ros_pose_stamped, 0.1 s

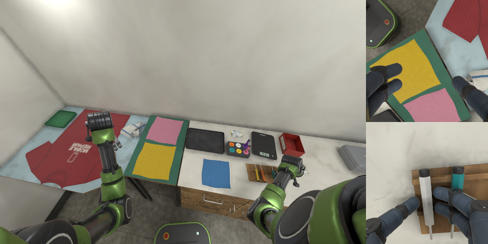R 375 -651 877, 6 -1 -100, 18 98 0, 19, tips 0 -19 145, 12 17 147, -12 17 147. L 528 332 1150, -1 0 -100, 75 66 0, 66, tips 0 42 145, 12 -41 146, -12 -41 146. Base. Camera 111 -6 1771, 65 -4 -76, -7 -100 0
right_pose: {position: {x: 0.3748, y: -0.6515, z: 0.8773}, orientation: {x: 0.091, y: 0.995, z: -0.002, w: 0.030}}
right_gripper: {position: 0.0187}
right_thumb: {thumb_x: 0.0000, thumb_y: -0.0187, thumb_z: 0.1453}
right_index: {index_x: 0.0115, index_y: 0.0171, index_z: 0.1467}
right_middle: {middle_x: -0.0115, middle_y: 0.0172, middle_z: 0.1467}
left_pose: {position: {x: 0.5281, y: 0.3316, z: 1.1503}, orientation: {x: -0.413, y: -0.911, z: 0.000, w: 0.004}}
left_gripper: {position: 0.0657}
left_thumb: {thumb_x: 0.0000, thumb_y: 0.0421, thumb_z: 0.1451}
left_index: {index_x: 0.0115, index_y: -0.0407, index_z: 0.1465}
left_middle: {middle_x: -0.0115, middle_y: -0.0407, middle_z: 0.1465}
base: {forward: 0.0000, left: 0.0000, turn_left: 0.000}

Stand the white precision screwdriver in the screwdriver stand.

right_pose: {position: {x: 0.3750, y: -0.6515, z: 0.8773}, orientation: {x: 0.091, y: 0.995, z: -0.002, w: 0.030}}
right_gripper: {position: 0.0106}
right_thumb: {thumb_x: 0.0000, thumb_y: -0.0142, thumb_z: 0.1453}
right_index: {index_x: 0.0115, index_y: 0.0126, index_z: 0.1467}
right_middle: {middle_x: -0.0115, middle_y: 0.0122, middle_z: 0.1467}
left_pose: {position: {x: 0.5281, y: 0.3315, z: 1.1503}, orientation: {x: -0.413, y: -0.911, z: 0.001, w: 0.004}}
left_gripper: {position: 0.0659}
left_thumb: {thumb_x: 0.0000, thumb_y: 0.0423, thumb_z: 0.1451}
left_index: {index_x: 0.0115, index_y: -0.0411, index_z: 0.1465}
left_middle: {middle_x: -0.0115, middle_y: -0.0411, middle_z: 0.1465}
